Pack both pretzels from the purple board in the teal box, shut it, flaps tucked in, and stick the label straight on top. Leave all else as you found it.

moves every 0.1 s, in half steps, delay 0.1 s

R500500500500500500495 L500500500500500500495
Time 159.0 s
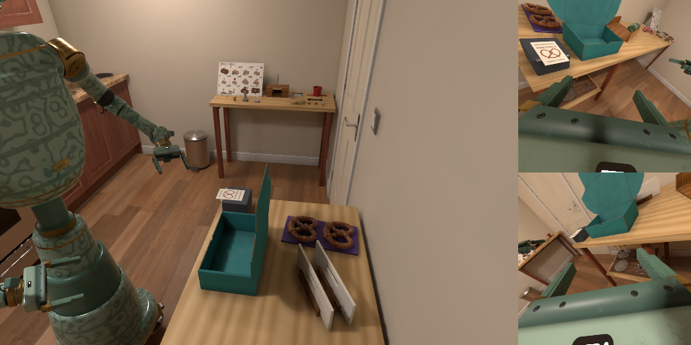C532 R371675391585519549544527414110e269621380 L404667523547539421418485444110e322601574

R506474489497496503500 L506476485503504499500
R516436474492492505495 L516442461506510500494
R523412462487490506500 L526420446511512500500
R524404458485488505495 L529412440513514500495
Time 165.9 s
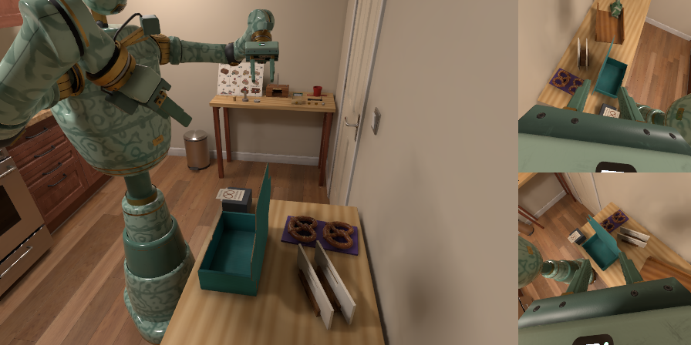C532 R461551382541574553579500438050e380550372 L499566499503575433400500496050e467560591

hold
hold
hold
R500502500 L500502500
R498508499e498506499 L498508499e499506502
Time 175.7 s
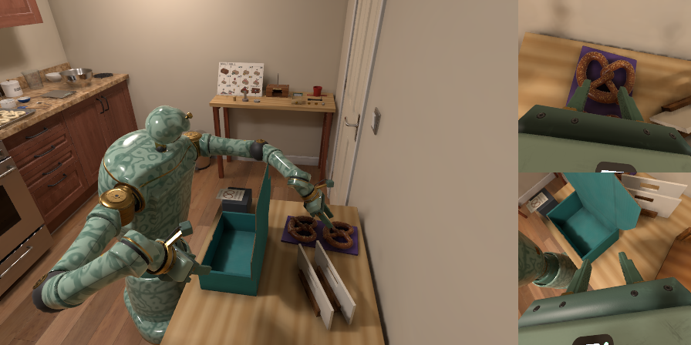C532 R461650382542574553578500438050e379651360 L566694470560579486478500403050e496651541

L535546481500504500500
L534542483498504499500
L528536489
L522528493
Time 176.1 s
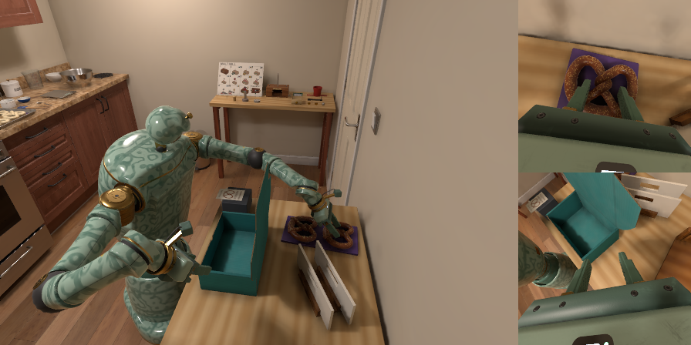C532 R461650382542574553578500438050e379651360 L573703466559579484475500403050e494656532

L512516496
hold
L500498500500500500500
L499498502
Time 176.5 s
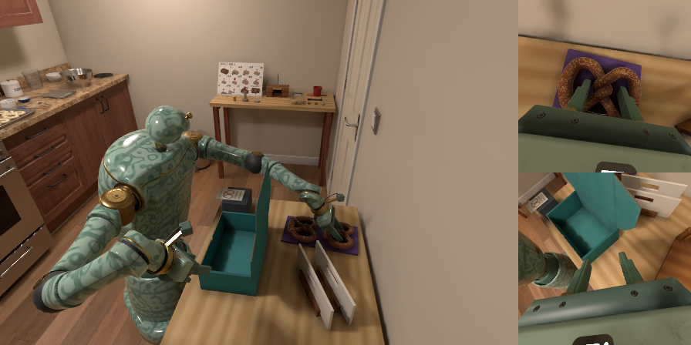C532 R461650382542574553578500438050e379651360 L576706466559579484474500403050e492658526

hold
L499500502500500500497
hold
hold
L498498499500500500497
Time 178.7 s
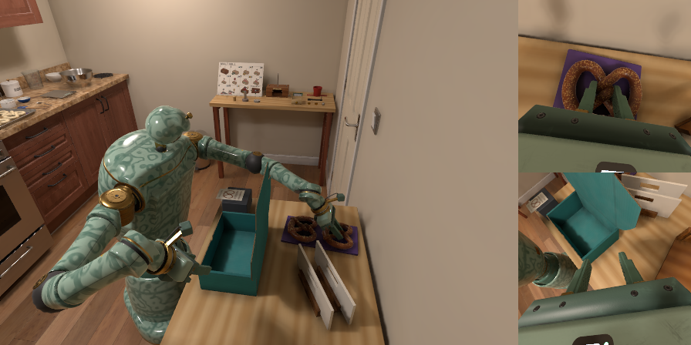C532 R461650382542574553578500438050e379651360 L576706466559579484474500403028e492658526

L497498501500500500497
L499498502500500500497
L500498500500500500497
L500498500499500497497
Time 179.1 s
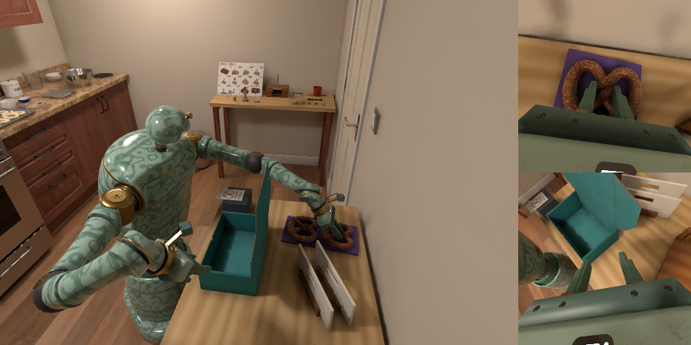C532 R461650382542574553578500438050e379651360 L576706466559579484474500403028e492658526

L498498499499500497497
L499500502500500500497
L500500500500500500497
L500500500500500500497
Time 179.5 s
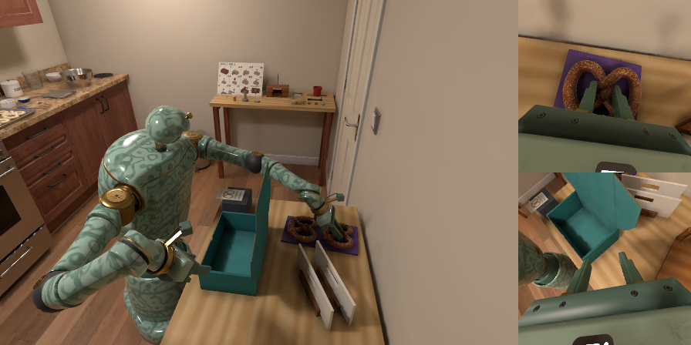C532 R461650382542574553578500438050e379651360 L576706466560579484474500403028e492658526

L498498499500500500497
L497498501500500500497
L500498500498500499497
L500498500498500499497
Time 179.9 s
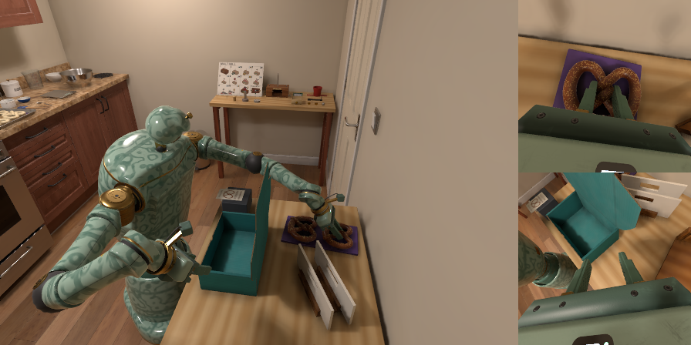C532 R461650382542574553578500438050e379651360 L575706466559579485474500403028e492658526

L500500500500500500497
L499500502500500500497
L499492502500500500497
L499452502500500500497
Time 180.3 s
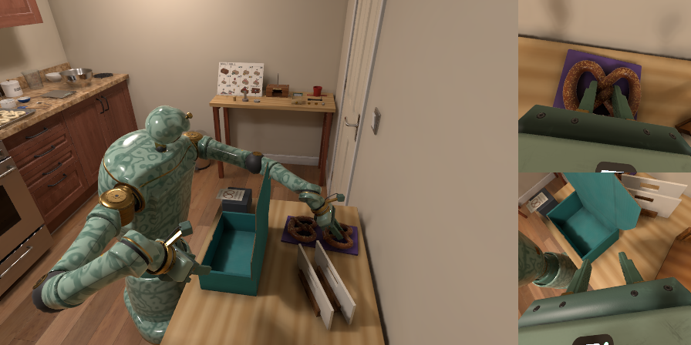C532 R461650381542574553578500438050e379651360 L576706466559579484474500403028e492658526

L500408500500500500497
L497386501498500499497
L496388505500500500497
L493404531500502500497
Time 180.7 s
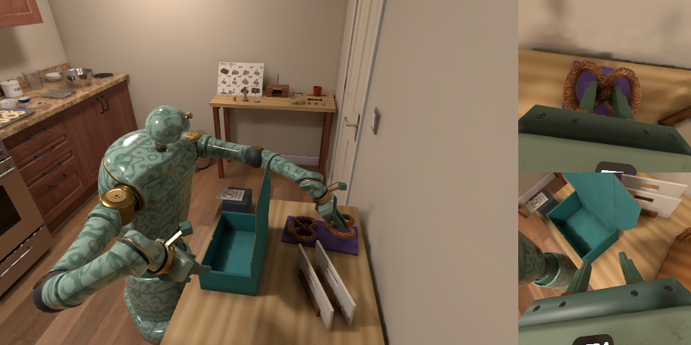C532 R461650382542574553578500438050e379651360 L576690466559579484474500403028e493650527

L485426558500504500497
L482458589500504500497
L476482604500504500497
L474494610500504500497
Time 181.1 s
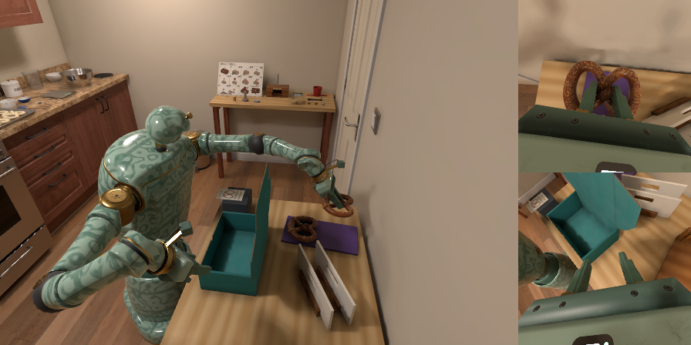C532 R461650382542574553578500438050e379651360 L573675477560579483473500404028e496642543

L474496610499504502497
L469498608499506502497
L458498602500510500497
L438498588500514500497
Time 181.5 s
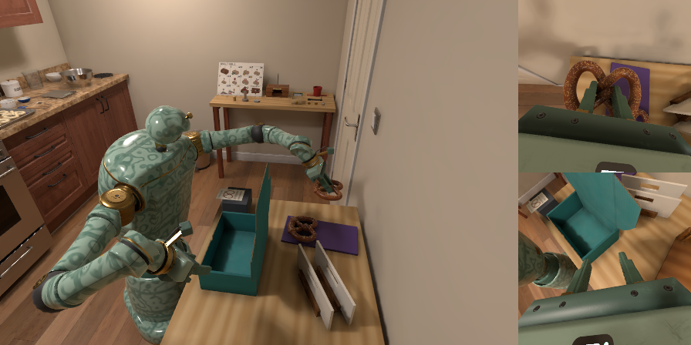C532 R461650382542574553578500438050e379651360 L567674499559579481469500405028e495642570

L419498570502520501497
L402498547501524503497
L391498530499528502497
L388498520499528502497
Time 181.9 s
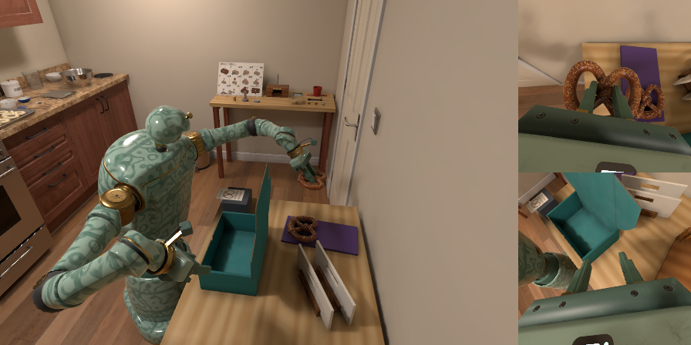C532 R461650382542574553578500438050e379651360 L551673514556578473457500410028e487644592

L387498518502528501497
L386500515502530501497
L384500513499530502500
L384500508499532502497
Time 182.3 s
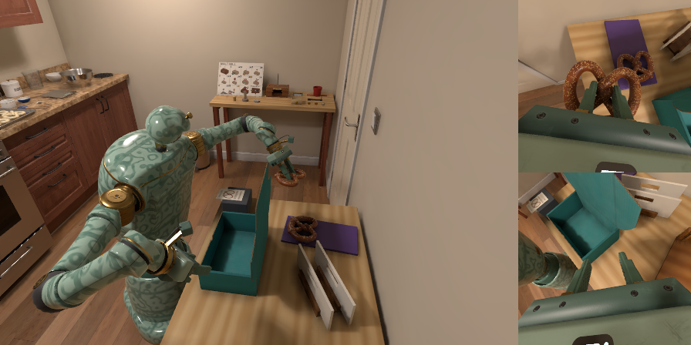C532 R461650382542574553578500438050e379651360 L525673518548578461437500422028e475646608

L384498496502538501497
L389500472502544501497
L395502448501548503497
L408502425499552502500e532494471
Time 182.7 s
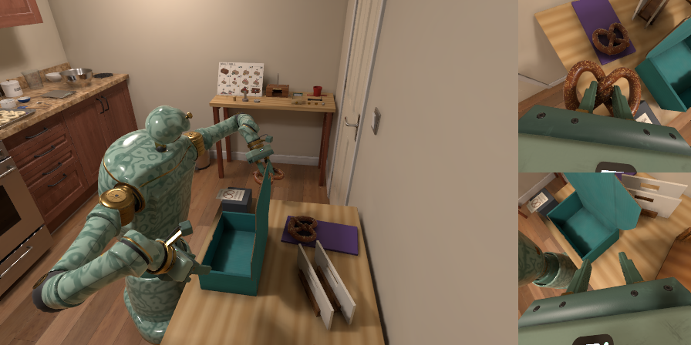C532 R461650382542574553578500438050e379651360 L504672517538579451421501439028e470646613

L421502409499554502500e552488447
L435502399499552502500
L443504394499550502500
L452506393497544501500
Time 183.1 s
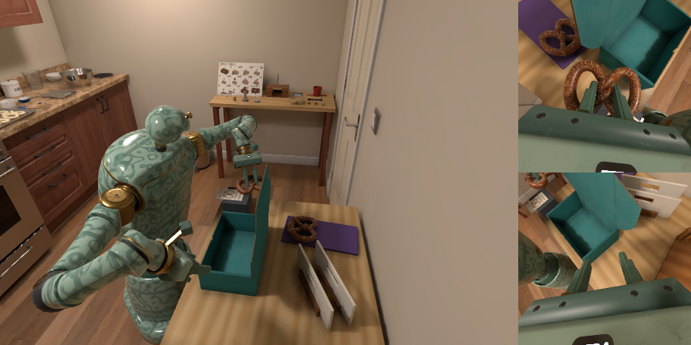C532 R461650382542574553578500438050e379651360 L487673499517579441404500472028e480644602

L459506391498536499500
L468508390498526499500
L475510388498518499500
L484512387497512501500
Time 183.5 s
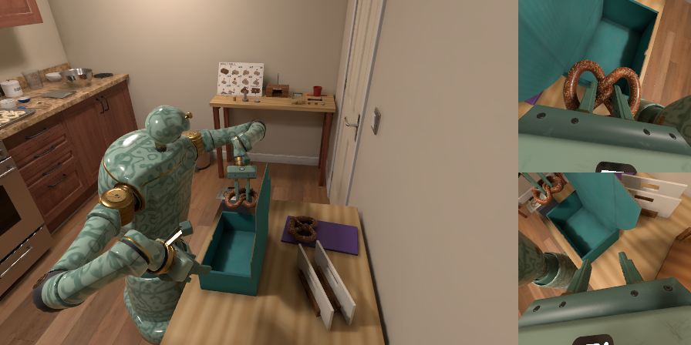C532 R461650382542574553578500438050e379651360 L479675474500579439400500500028e495645574

L488512389497508501500
L488512389498508499500
L488512389498508499500
L488514389498506499500
